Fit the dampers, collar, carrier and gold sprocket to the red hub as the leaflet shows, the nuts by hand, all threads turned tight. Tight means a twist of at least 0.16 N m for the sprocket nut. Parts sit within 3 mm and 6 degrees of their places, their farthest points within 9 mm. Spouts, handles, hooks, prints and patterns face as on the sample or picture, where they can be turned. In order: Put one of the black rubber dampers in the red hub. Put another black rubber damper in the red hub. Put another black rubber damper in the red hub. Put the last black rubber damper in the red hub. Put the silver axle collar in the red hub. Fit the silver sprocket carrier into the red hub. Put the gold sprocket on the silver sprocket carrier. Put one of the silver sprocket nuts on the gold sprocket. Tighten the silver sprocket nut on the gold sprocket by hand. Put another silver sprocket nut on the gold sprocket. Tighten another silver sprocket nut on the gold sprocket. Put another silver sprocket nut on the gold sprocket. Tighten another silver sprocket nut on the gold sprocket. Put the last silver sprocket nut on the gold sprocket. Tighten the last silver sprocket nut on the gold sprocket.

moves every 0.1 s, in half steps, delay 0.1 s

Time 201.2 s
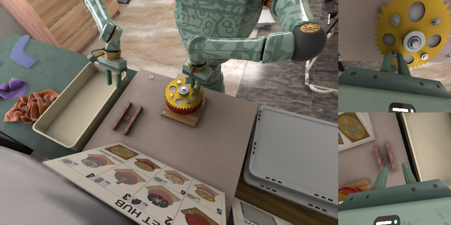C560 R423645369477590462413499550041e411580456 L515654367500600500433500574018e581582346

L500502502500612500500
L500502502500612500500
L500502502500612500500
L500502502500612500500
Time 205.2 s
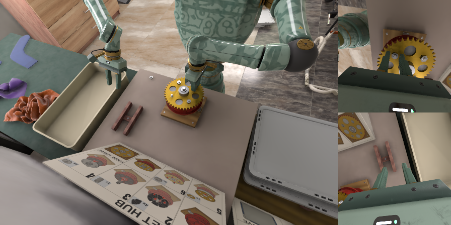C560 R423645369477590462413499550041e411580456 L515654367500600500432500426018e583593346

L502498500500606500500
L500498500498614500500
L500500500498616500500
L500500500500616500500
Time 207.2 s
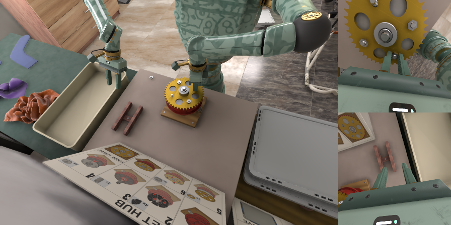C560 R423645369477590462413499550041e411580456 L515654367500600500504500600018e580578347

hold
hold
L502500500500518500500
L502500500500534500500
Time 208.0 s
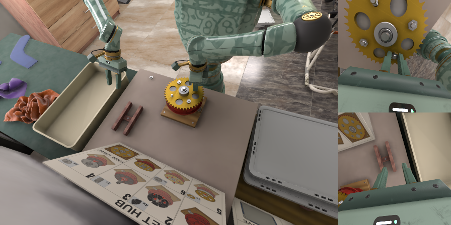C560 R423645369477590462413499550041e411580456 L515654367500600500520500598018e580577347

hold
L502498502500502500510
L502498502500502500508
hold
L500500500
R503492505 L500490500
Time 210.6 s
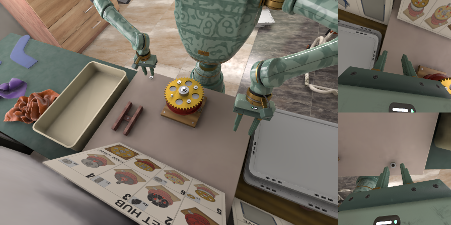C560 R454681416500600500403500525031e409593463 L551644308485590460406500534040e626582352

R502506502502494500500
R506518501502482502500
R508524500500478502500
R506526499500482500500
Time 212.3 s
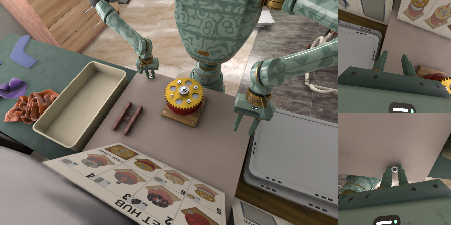C560 R455685416500600500400500504017e410594459 L551644308485590460406500534040e626582352

R509412483500436502500
R519410467500420502500
R528422450502412500500
R533436437502408500500
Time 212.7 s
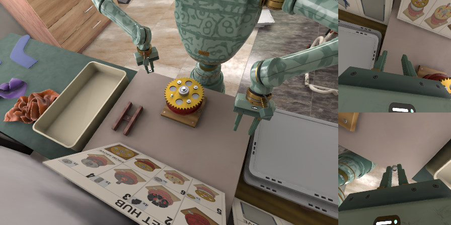C560 R459667409499600500413499450017e411581454 L551644308485590460406500534040e626582352

R536452430500408500500
R537460428500408500500e541456428
R537464428500408500500
R537466428500408500500
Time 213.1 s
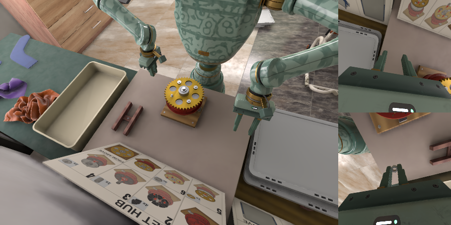C560 R466657394499600500465500406017e420571438 L551644308485590460406500534040e626583352

R538468430498408500500
R539468428498408500500
R539466426500408500500
R537464424500408500500
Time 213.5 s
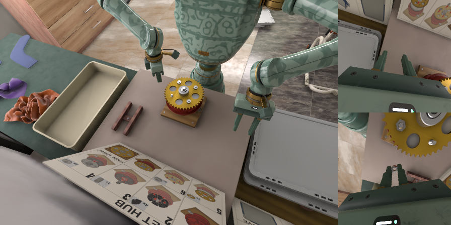C560 R476649376499600500541500409017e430567426 L551644308485590460406500534040e626583352

R540462422500408500500
R540466422498412500500
R539472424498418500500
R530500443500434500500
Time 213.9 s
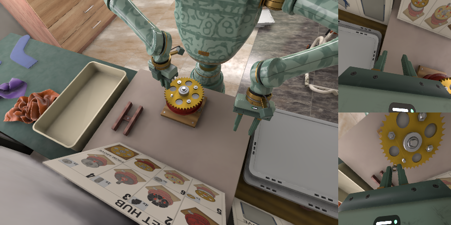C560 R484643359500600500587500450017e442565416 L551644308485590460406500534040e626583352

R519528463498450500500
R509536483498470500500
R501526496498486500500
R500514502
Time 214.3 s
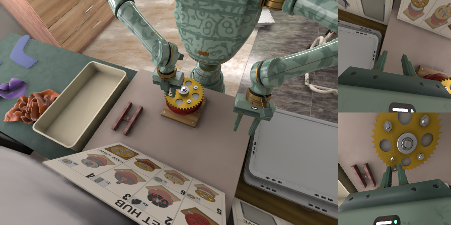C560 R486649355500600500595499468017e447570411 L551644308485590460406500534040e626583352

hold
hold
hold
R502506513
R504510521500500502500
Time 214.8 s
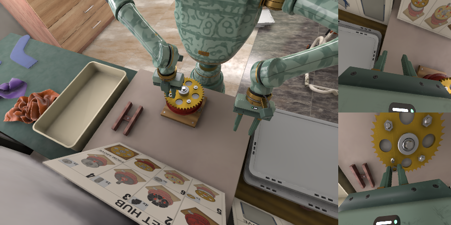C560 R486650356500600499595499468017e446570412 L551644308485590460406500534040e626583352

R502514519
R502514511
R501514504
R500514502
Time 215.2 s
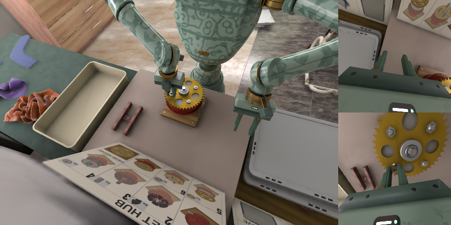C560 R486653359500600499595500468017e445571412 L551644308485590460406500534040e626583352

R500510500
R498506500500500500500
hold
hold
R498504500500530500500
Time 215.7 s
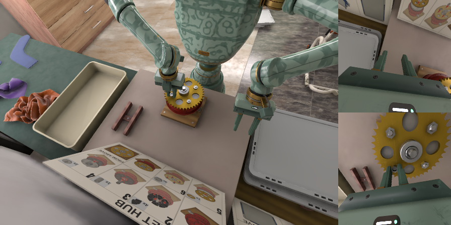C560 R487654359500600499595500468017e445572412 L551644308485590460406500534040e626583352

R498504500502562498500
R500504500502588498500
R500504500500606498500
R500504500500616498500
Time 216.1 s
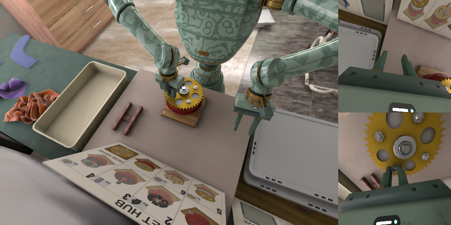C560 R487654359500600500560500420017e445572412 L551644308485590460406500535040e626583352

R500504500500618498500 L500500500
R500504500500618500500
R500504500500618498500
R500504500500620498500
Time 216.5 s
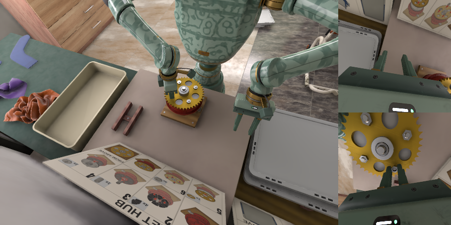C560 R486654359500600500488500401017e444574412 L551644308485590460406500534040e626583352

R500504500500618500500e500502500
R500504500500618500500
R500504500500616498500
R498504500500616498500
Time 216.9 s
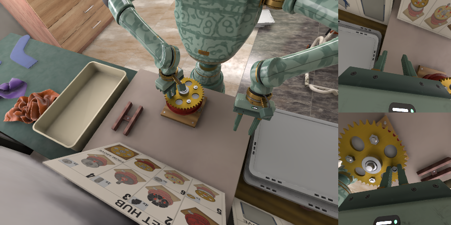C560 R487654359500600500416500446017e444574412 L551644308485590460406500534040e626582352

R500504500500616498500
R500504500500618500500
R500504500500618500500
R500504500500618498500
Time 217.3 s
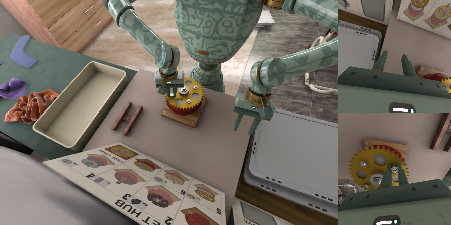C560 R487654359499600500405499530017e443576412 L551644308485590460406500534040e626582352

R500506500500616498500
R500506500500618498500
R500506500500618498500
R500506500500618498500
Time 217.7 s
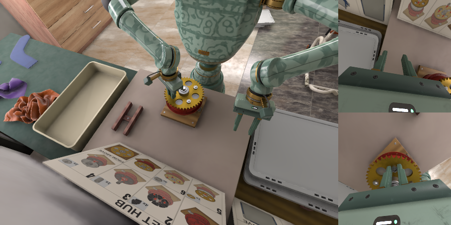C560 R487654359500600500461500592017e442578412 L551644308485590460406500534040e626582352

R500506500500618498500
R500506500500618498500e496510501
R500506500500614498500
R500506500500598498500
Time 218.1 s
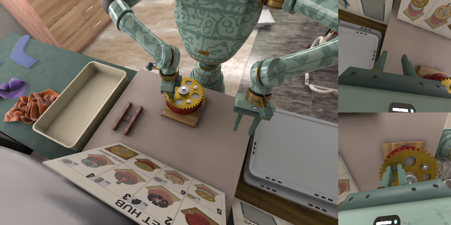C560 R487654359500600500546500589017e442580412 L551644309485590460406500534040e626582352

R500506500500572500510
R500506500500516500509
R500504500500460498500
R500498500500420498500
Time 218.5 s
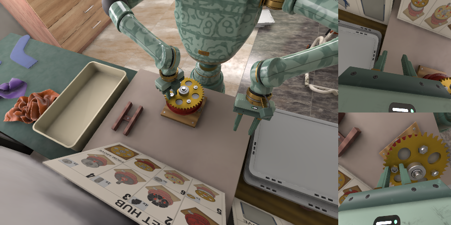C560 R487655359500600501567500574026e442581412 L551644308485590460406500534040e626582352

R500496502498398500500
R500498502498392502500
R500498502500392500500
R500496500500388500500
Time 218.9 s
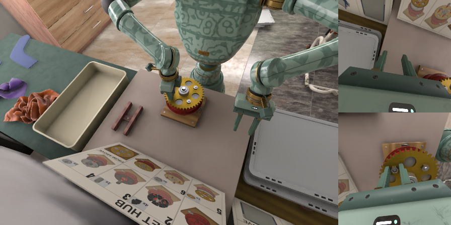C560 R487655359500600500505500600026e442579412 L551644308485590460406500534040e626582352

R500498500500388500500
R502498500500390502500
R500496500498390502500
R500498502500390500500
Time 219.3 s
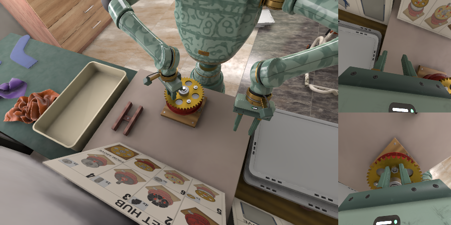C560 R487654359499600500430500571026e443577412 L551644308485590460406500534040e626582352

R500500502500390500500
R500500500500390500500
R500498500500390500500
R500498500500390500500
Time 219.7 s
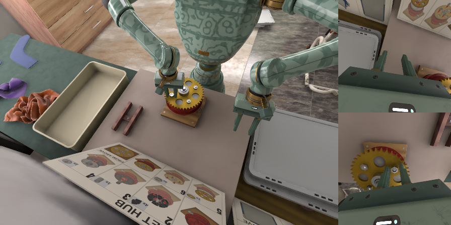C560 R486654359500600500401500486026e444575412 L551644308485590460406500534040e626582352

R500500502498392500500
R500500502498390500500
R500498502500388500500
R500498500500390502500
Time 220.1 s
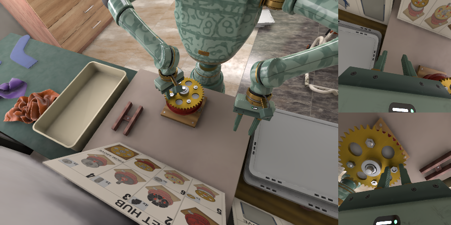C560 R486654359500600500443500418026e444574412 L551644308485590460406500534040e626582352

R500500500500390502500
R500500500500390500500
R500498500500390500500
R500498502500392500500
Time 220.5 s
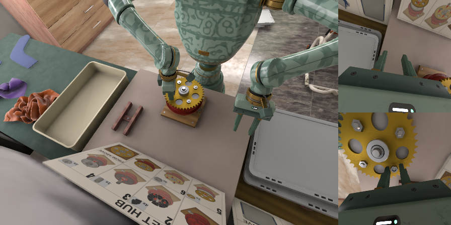C560 R486654359500600500522500402026e445573412 L551644308485590460406500534040e626582352

R500500502500388500500
R500500502500390500500
R500500500500392500500
R502500500500408500500
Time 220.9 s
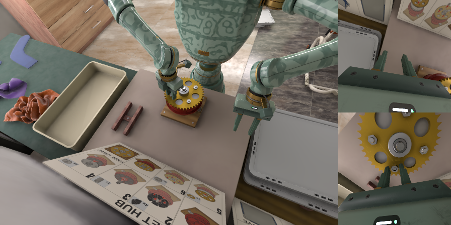C560 R486654359500600500581500441026e445572412 L551644308485590460406500534040e626582352

R500498502500434502475
R500498502500488502500
R502498500500540500500
R500500500500580498500
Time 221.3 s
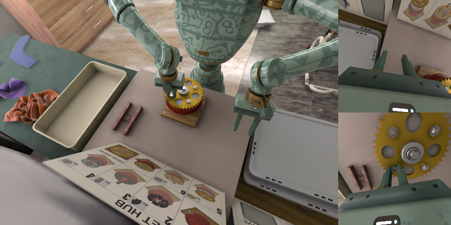C560 R486654359500600500595500468017e445572411 L551644308485590460406500534040e626582352

R500500500500600498500
R500500500500606500500
R500500500500610500500
R500500500500608498500
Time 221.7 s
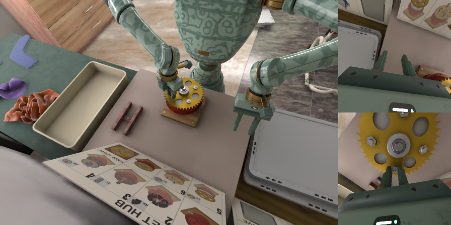C560 R486654359500600500539500408017e445573411 L551644308485590460406500534040e626582352

R500500500498608500500
R500500500498608500500e500498500
R500500500500608500500
R500500500500610500500
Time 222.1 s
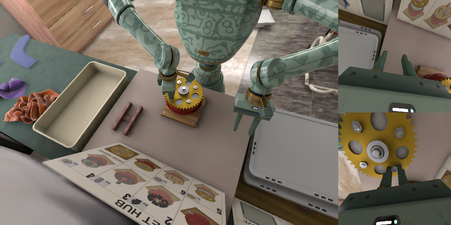C560 R486654359500600500460500408017e445573411 L551644308485590460406500534040e626582352

R500500500498610500500
R500500500500608500500
R500500498500610500500
R500500498498608500500
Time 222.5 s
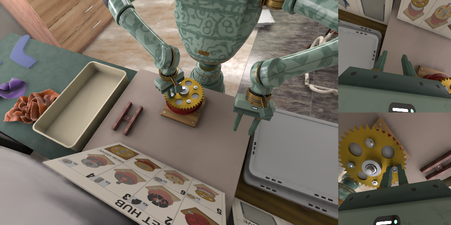C560 R486654359500600500410500457017e444575412 L551644308485590460406500534040e626582352

R500500500498608500500
R500500500500608500500
R500500500500608498500
R500500500500610500500
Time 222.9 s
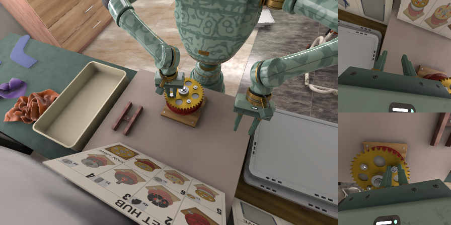C560 R487654359500600500407500536017e443576412 L551644308485590460406500534040e626582352

R500502500500610500500
R500502500500608498500
R500502500500608500500
R500502500500608500500
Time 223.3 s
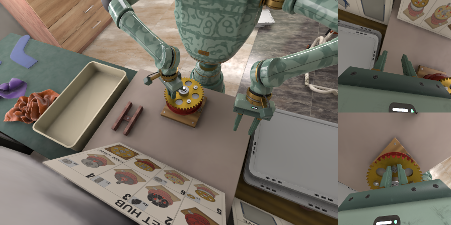C560 R487655359499600500473500596017e443579412 L551644308485590460406500534040e626582352

R500502500500604498500
R500502502500592498500
R500502502500570500500
R500502502500538500500
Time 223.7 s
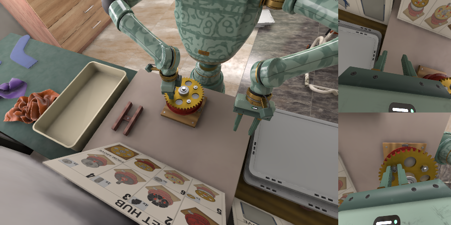C560 R487655359500600500533500594017e442581412 L551644308485590460406500534040e626582352

R500502502500514500500
hold
hold
R500500500500470500510
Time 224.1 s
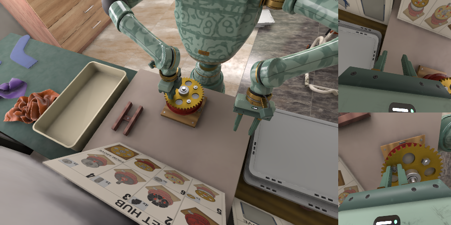C560 R487655359500600500544500590017e442581412 L551644308485590460406500534040e626582352

R500500500500440500509
R500500500500414500500
R500498502500398500500
R500496502498390500500
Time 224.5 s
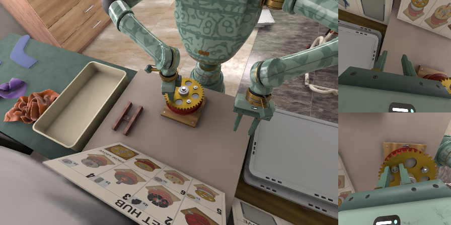C560 R487655359500600501497499600026e442579412 L551644308485590460406500534040e626582352

R500496500498388500500
R500498502500390502500
R500498500500390502500
R500498500500388500500
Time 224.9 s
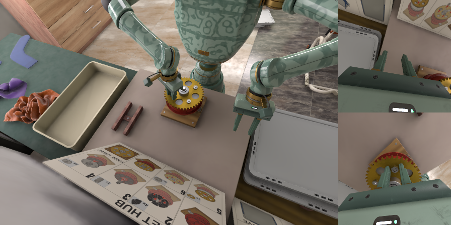C560 R486654359500600500424500565026e443577412 L551644308485590460406500534040e626582352

R500500502500388500500
R500500502500388500500
R502498502500388500500
R502498500498390500500
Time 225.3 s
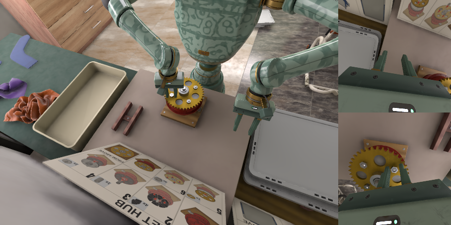C560 R486654359500600500401500487026e444575412 L551644308485590460406500534040e626582352

R500500500498390500500
R500500502500388500500
R500498502500388502500
R500498500500390502500
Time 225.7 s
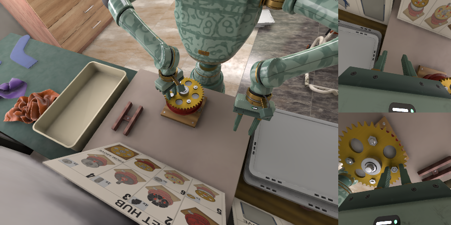C560 R486654359500600500443500418026e444574412 L551644308485590460406500534040e626582352

R500500500500390500500
R500500502500388500500
R500498502500392500500
R500498500500408500500
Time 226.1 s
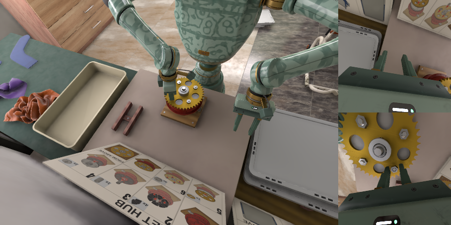C560 R486654359500600500532500405026e445573412 L551644308485590460406500534040e626582352

R500498500500432500475
R500500502500488500500
R500500502500542500500
R500500502500582500500
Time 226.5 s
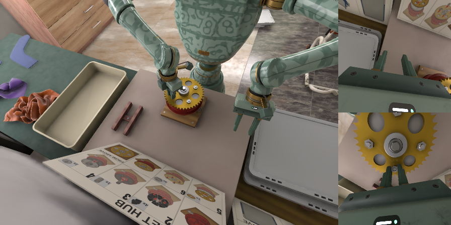C560 R486654359500600500550500413017e445573412 L551644308485590460406500534040e626582352

R502500500500602500500
R502500500500610500500
R502500500500612500500e500500500
R500500500500612498500
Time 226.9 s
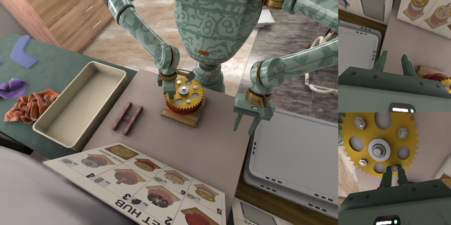C560 R486654359500600500467500406017e445573412 L551644308485590460406500535040e626582352

R500500500500612498500
R500502498500610500500
R500502498500610500500
R500502498500612500500
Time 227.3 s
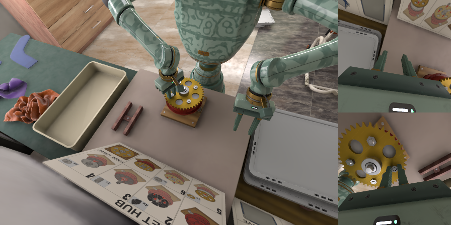C560 R486654359500600500413500452017e444575412 L551644309485590460406500535040e626583352

R500502498500612500500
R500502498500612500500
R500502498500612498500
R498502498500612498500
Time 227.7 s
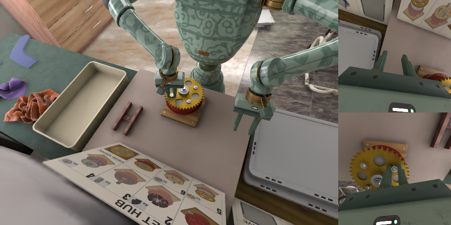C560 R487654359500600500406499533017e443576412 L551644308485590460406500534040e626583352

R498502498500610500500
R498502498500610500500
R498502498498610500500
R498502498500614500500
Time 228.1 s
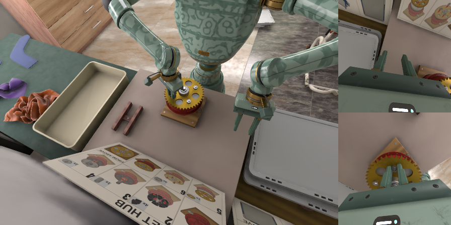C560 R487654359500600500471500596017e443578412 L551644308485590460406500534040e626583352

R498502500500608500500
R498502500500592500500e498504502
R498502500500568500510
R498502500500514500509
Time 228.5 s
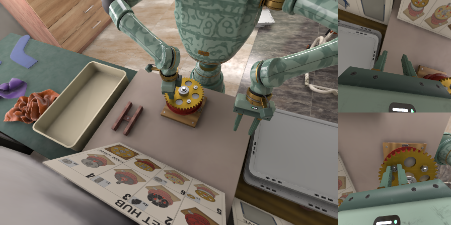C560 R487655359500600500532500595018e442580412 L551644308485590460406500534040e626582352

R500500500500456500500
R500498500498416500500
R500498502498394500500
R500498502500386500500
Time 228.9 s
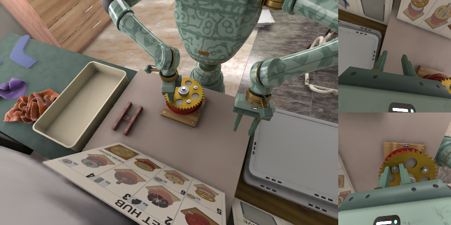C560 R487655359500600500495500600026e442578412 L551644308485590460406500534040e626582352

R500498502500384502500
R500498500500384502500
R502498502500386500500
R502498500500384500500
